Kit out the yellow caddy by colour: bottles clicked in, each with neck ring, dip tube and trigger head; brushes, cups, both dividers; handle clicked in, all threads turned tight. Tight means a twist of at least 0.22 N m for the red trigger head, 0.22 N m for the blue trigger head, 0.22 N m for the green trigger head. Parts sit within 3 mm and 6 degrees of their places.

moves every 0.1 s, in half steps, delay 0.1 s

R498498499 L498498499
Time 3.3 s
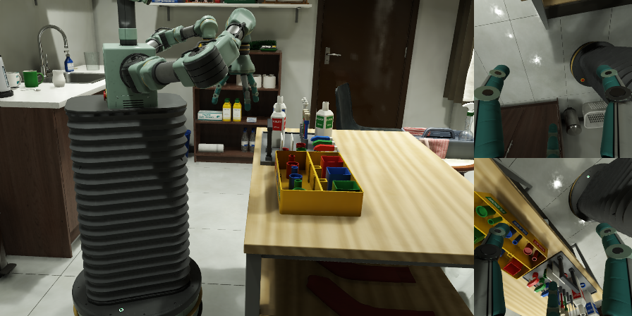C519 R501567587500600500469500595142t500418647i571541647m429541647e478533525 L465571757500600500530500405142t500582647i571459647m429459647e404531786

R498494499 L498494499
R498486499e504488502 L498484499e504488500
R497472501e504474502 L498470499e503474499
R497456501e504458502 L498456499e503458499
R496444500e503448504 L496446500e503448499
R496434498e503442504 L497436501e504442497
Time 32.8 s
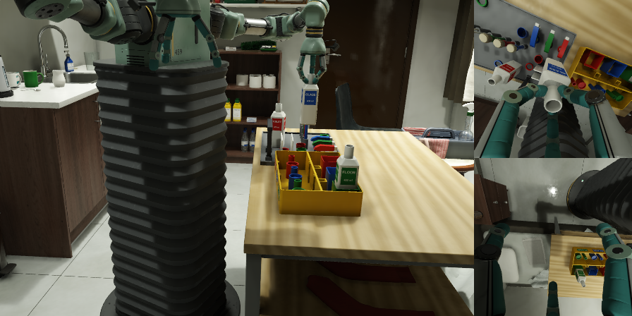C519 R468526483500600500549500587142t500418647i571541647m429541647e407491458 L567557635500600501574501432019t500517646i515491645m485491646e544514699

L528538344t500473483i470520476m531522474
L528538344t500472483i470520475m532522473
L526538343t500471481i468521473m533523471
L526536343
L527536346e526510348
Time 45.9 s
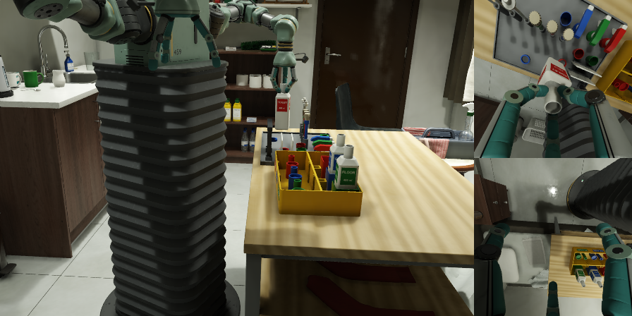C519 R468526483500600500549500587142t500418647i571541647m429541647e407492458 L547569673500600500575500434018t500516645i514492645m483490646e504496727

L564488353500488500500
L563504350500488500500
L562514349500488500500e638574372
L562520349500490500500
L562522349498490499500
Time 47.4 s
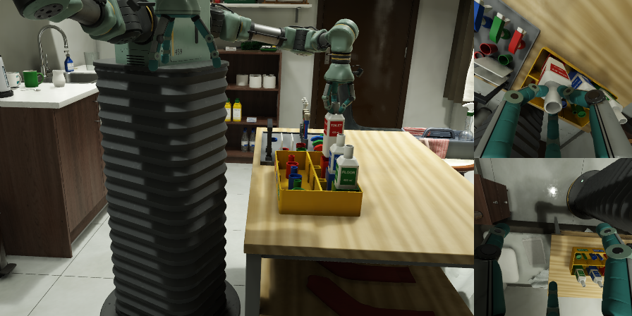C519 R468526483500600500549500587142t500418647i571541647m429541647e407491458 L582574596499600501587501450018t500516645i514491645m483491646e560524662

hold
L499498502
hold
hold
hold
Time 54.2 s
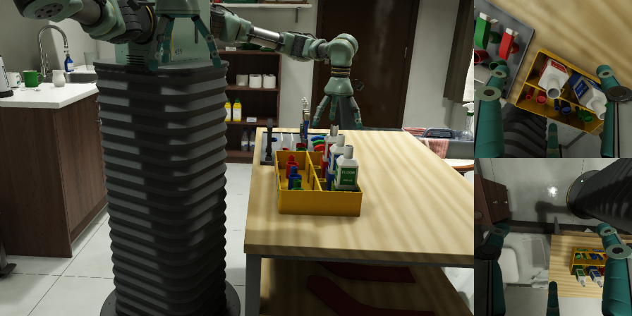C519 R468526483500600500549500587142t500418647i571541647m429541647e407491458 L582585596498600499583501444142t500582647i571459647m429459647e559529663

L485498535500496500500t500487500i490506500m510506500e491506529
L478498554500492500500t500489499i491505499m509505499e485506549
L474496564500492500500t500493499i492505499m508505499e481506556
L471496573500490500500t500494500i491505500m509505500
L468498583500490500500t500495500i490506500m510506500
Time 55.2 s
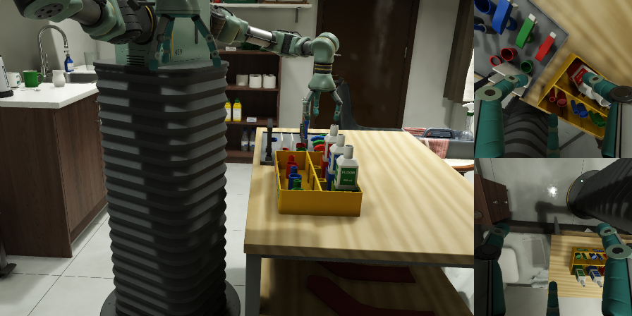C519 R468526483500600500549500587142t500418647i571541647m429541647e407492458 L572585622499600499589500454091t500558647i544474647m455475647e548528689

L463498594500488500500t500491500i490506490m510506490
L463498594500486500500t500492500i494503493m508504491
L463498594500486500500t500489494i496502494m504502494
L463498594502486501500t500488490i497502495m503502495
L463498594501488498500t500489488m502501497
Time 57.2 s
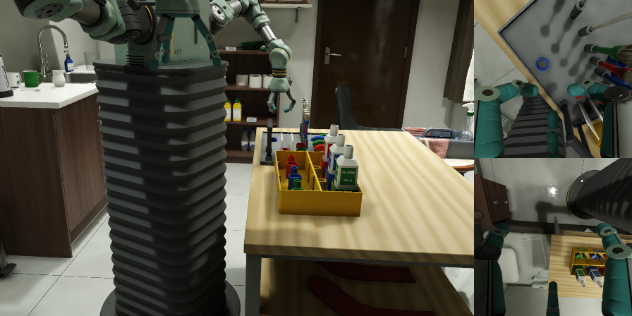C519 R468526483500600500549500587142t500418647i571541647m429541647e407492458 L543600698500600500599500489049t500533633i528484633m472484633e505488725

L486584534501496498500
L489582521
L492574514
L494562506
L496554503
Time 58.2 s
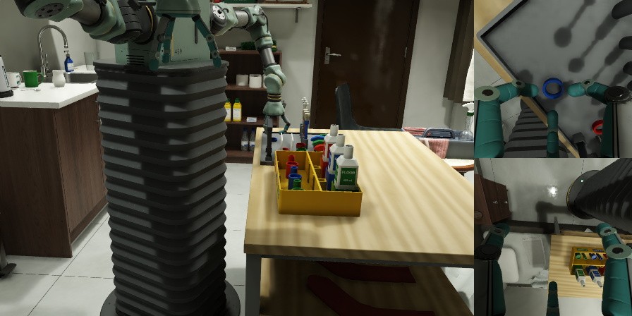C519 R468526483500600500549500587142t500418647i571541647m429541647e407491458 L540626705500600500600500493049t500533633i528484633m472484633e514503723

hold
hold
L499498497
hold
hold
L498496499
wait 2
L498498499
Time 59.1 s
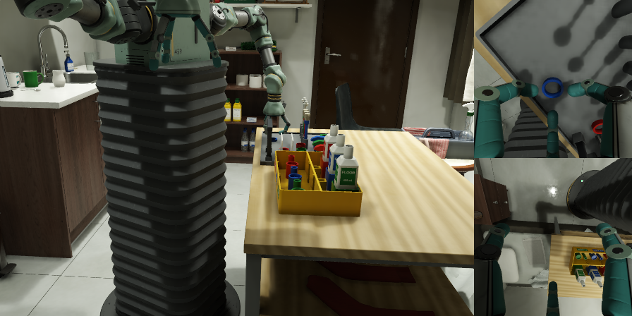C519 R468526483500600500549500587142t500418647i571541647m429541647e407491458 L540625705500600500600500493049t500533633i528484633m472484633e514503723

L498506499
L497518501
L497530501t500495500i495503500m504503500
L499536502
L499532502m505503500
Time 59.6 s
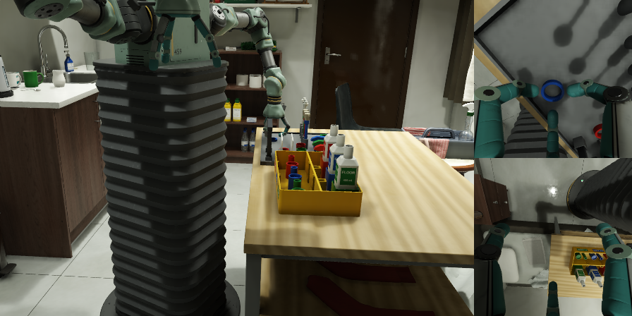C519 R468526483500600500549500587142t500418647i571541647m429541647e407491458 L540629705500600500600500493044t500530633i526485633m474485633e516505722

L499520502i495503500m505503500
L497508501t500493500m505503500
Li499500500m501500500
Lt500496497i496502497m505503497
Lt500494495i490506494m510506494
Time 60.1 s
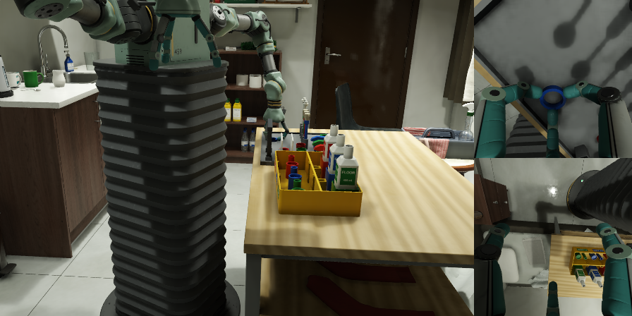C519 R468526483500600500549500587142t500418647i571541647m429541647e407491458 L540633705500600500600500493036t500525634i523486633m478486633e518509721

Lt500492494i486509491m514509491
Lm513508492
L498480499i488507493
L498450499m512508493
L501412489
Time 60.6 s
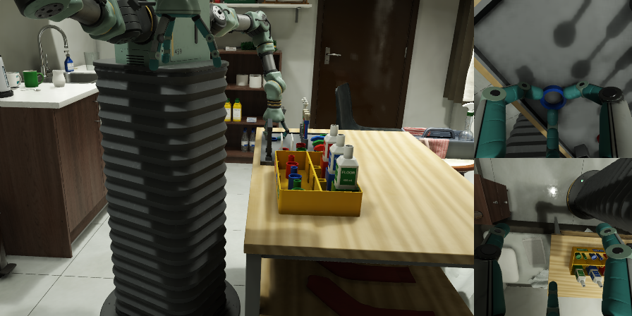C519 R468526483500600500549500587142t500418647i571541647m429541647e407491458 L540632705500600500600500493034t500526632i521487632m479487632e518509721

L505384473
L512372449
L517374427
L524386406
L529402388
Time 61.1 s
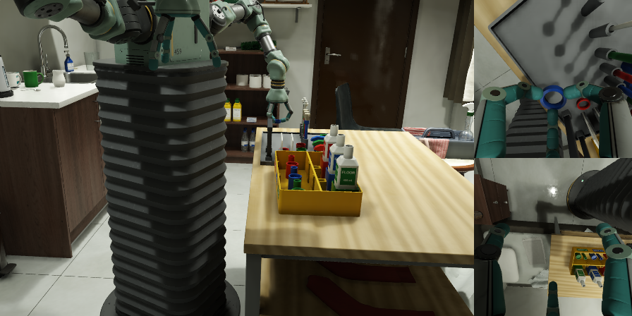C519 R468526483500600500549500587142t500418647i571541647m429541647e407491458 L543607696500600500600500493034t500526632i521487632m479488632e509495725

L533416372
L537430361
L538440355
L539450348
L540458347
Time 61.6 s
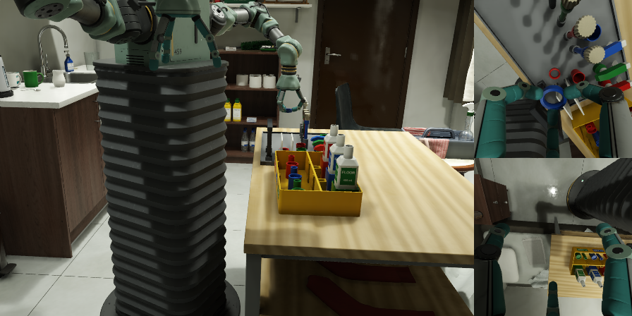C519 R468526483500600500549500587142t500418647i571541647m429541647e407491458 L551591667500600500600500493034t500526632i521487632m479488632e516500722

L540466344
L542472343e614598391
L541476340
L543478341
L541480340
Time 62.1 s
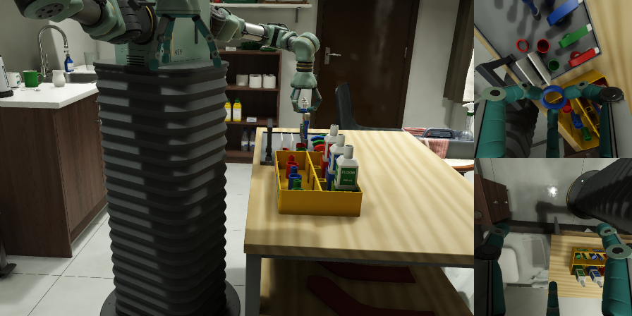C519 R468526483500600500549500587142t500418647i571541647m429541647e407492458 L561585633500600500600500493034t500526632i521487632m479488632e538521704

L540482342
L540484342
L540486342
L543488341
L543490341
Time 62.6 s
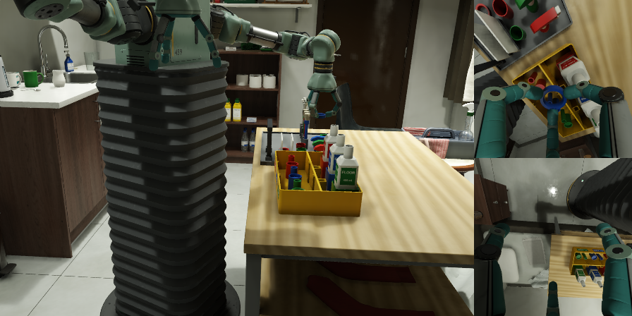C519 R468526483500600500549500587142t500418647i571541647m429541647e407492458 L571582599500600500600500493034t500526632i521487632m479488632e557529671

L542496343
L537506361
L529520388
L519524428e497498418
L509516466
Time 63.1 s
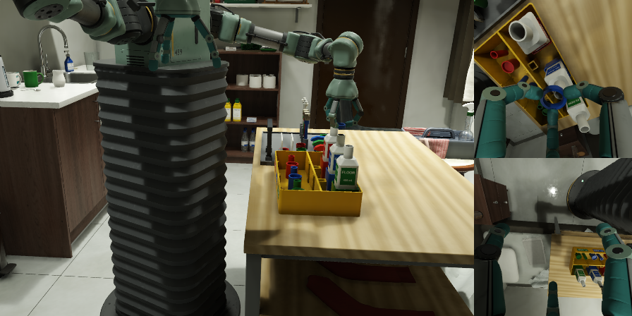C519 R468526482500600500549500587142t500418647i571541647m429541647e407492458 L579583568499600501600501493034t500526632i521487632m479488632e562528638

hold
L500500504
hold
hold
hold
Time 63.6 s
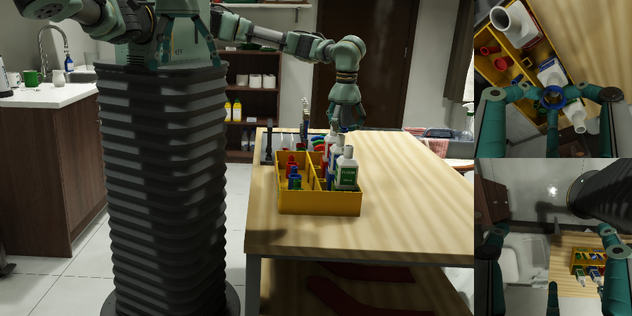C519 R468526483500600500549500587142t500418647i571541647m429541647e407491458 L580585565500600500600500493034t500526632i521487632m479488632e561528634

hold
L500498504
hold
hold
L497510505
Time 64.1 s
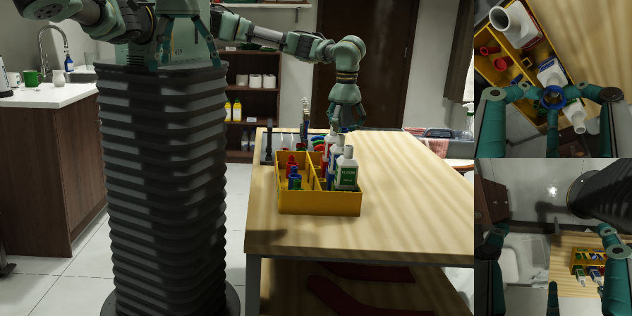C519 R468526482500600500549500587142t500418647i571541647m429541647e407492458 L580585566500600500600500493034t500526632i521487632m479488632e561528634

L497524505503500499500
L497542505
L498548504
L498548504
L498540504
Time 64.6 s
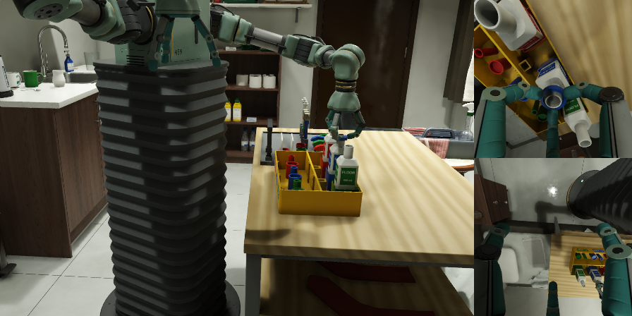C519 R468526482500600500549500587142t500418647i571541647m429541647e407492458 L580592566500600502600500493034t500526632i521487632m479488632e561531633

hold
L499510502
L499500502
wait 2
Lt500493496i491505496m509507495
L500496504t500498499i497502499m503502499
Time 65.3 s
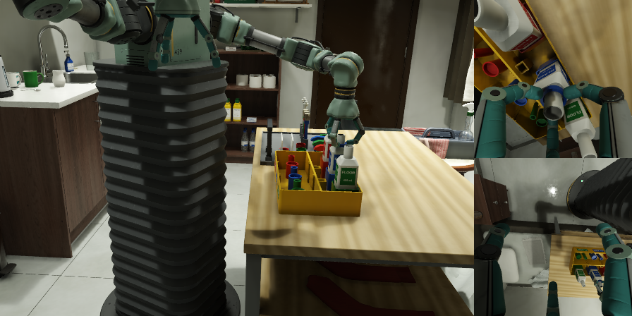C519 R468526482500600500549500587142t500418647i571541647m429541647e407492458 L580596566500600501600500493034t500526632i521487632m479488632e560534633

Lt500501500i501500500m500499500
L500490504t500502500i502499500m498499500
L499464502t500503500i502498500m497498500
L498430504t500499500i499500500m500500499
L496392507t500504500i503498500m496498500
L495372518t500507505i511494510m489494510
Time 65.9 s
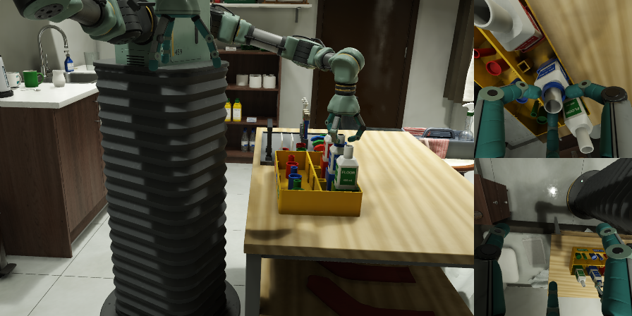C519 R468526483500600500549500587142t500418647i571541647m429541647e407492458 L580592566501600501600500493039t500529633i524486632m477486632e560531633

L487368541500498500500t500515513i515491514m484491514
L478380570499494502500i512493512m488493512
L468418608499492502500t500508507e505464600
L459458637499490502500e493494630
L454500655500488500500
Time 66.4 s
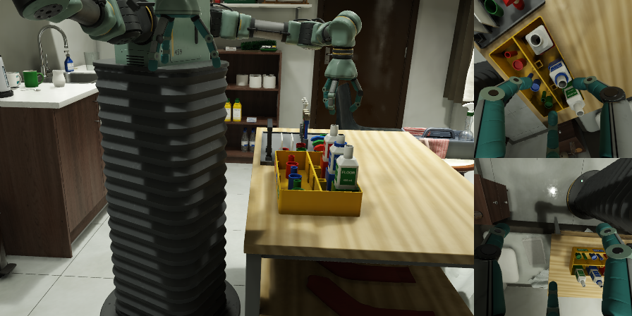C519 R468526482500600500549500587142t500418647i571541647m429541647e407491458 L577567576501600501600499495073t500543646i539477646m461477646e564516644

L451520658500488500500t500502500
L447528656500488500500
L444524654501490503500
L439520654501490503500
L436514652501490503500
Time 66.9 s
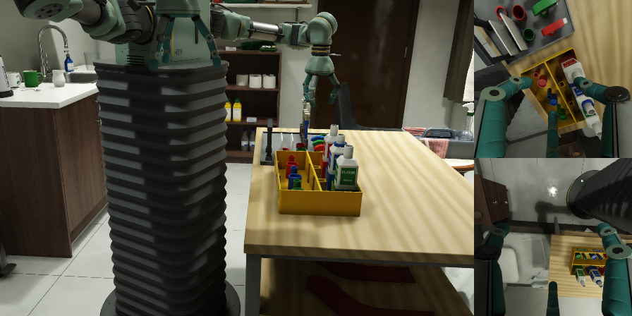C519 R468526483500600500549500587142t500418647i571541647m429541647e407492458 L566569609501600500600499504075t500546646i539477647m461477647e556520678

L434508651500488500500
L431504652500488500500
L433502652500490500500
L439502654500490500500
L459508655500488500500
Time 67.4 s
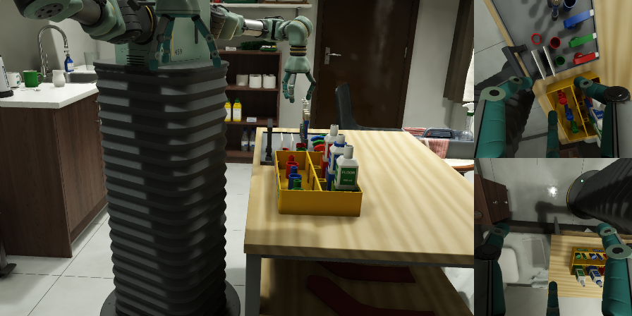C519 R468526483500600500549500587142t500418647i571541647m429541647e407492458 L552572641501600500599499512075t500546646i539477647m461477647e534513709

L480520653500486500500
L508556632499488502500
L524592602500490500500
L528630565502492501500
L522648539
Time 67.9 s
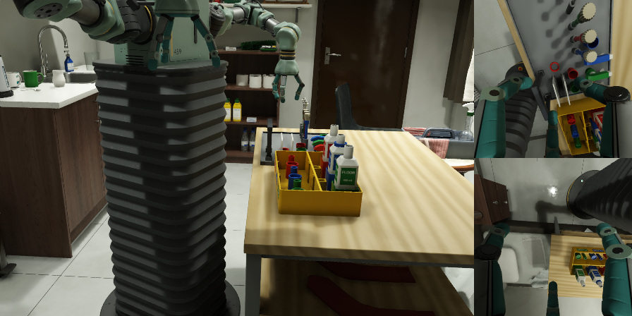C519 R468526483500600500549500587142t500418647i571541647m429541647e407491458 L549580671500600499598500520075t500546646i539477647m461477647e510497725

L512658520
L505656512
L499636506
L496608503
L496564500
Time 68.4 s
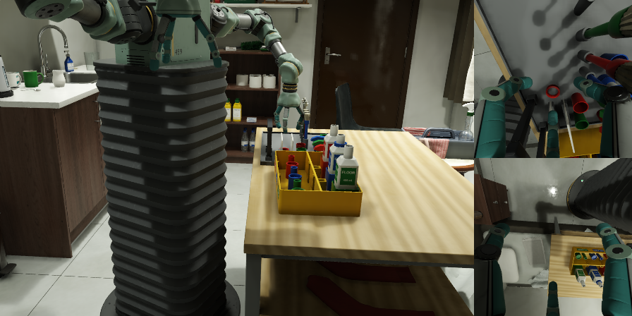C519 R468526483500600500549500587142t500418647i571541647m429541647e407491458 L552613677499600500597501523075t500546646i539477647m461477647e520509720

hold
hold
hold
hold
hold
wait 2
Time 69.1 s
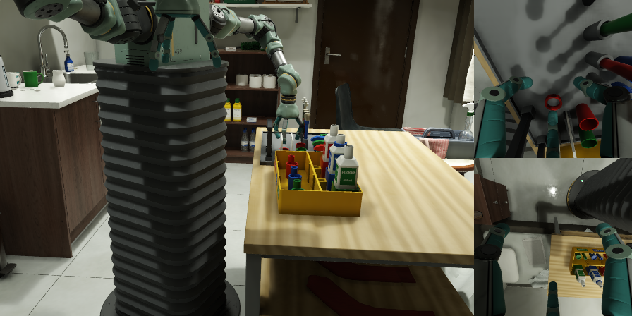C519 R468526483500600500549500587142t500418647i571541647m429541647e407491458 L552622677500600500597500523075t500546646i539477647m461477647e523513718

L498496499
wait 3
L497520501
L497540501
L494546511
L492532519
L491510525
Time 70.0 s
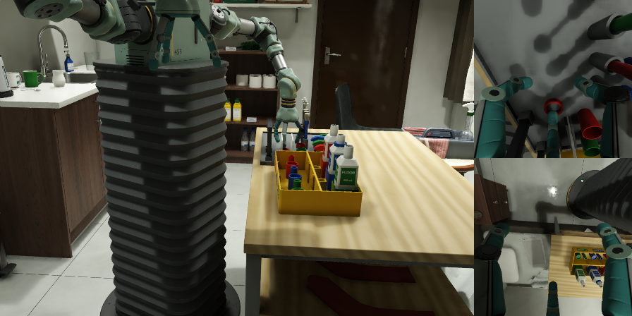C519 R468526483500600500549500587142t500418647i571541647m429541647e407491458 L552627677500600501597500523075t500546646i539477647m461477647e525516716

L490492522
L494466515
L496448507
L497454501
L498474499
